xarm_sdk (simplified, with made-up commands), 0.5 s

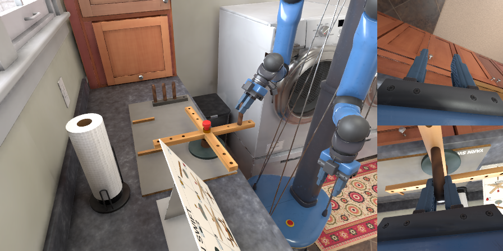R 426 28 170, 60 5 -80, -8 100 0, 20. L 301 421 69, 4 4 -100, -22 98 3, 45. Base. Camera 860 797 683, -21 -80 -56, -96 28 -4
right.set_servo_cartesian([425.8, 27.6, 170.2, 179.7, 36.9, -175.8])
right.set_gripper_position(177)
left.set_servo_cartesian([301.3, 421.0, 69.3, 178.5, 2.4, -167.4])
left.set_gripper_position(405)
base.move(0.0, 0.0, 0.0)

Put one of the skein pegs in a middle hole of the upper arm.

right.set_servo_cartesian([433.2, 28.3, 185.2, 179.8, 32.9, -175.7])
right.set_gripper_position(0)
left.set_servo_cartesian([300.9, 421.2, 69.8, 178.5, 2.5, -167.4])
base.move(0.1, -0.1, 0.0)
